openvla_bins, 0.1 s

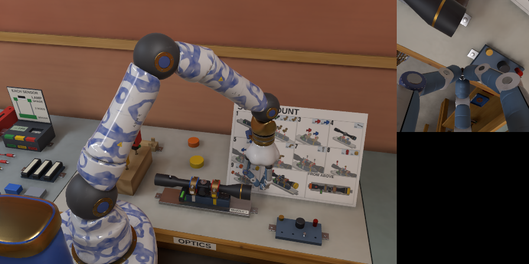R 182 148 1106, 5 84 54, 98 7 -20, 4, tips 0 -11 146, 8 5 146, -9 5 146. Base. Camera 915, -3 -82 -57

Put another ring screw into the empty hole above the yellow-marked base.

110 121 140 128 144 141 0 128 128 128 128 128 128 128 128 128 128 128 128
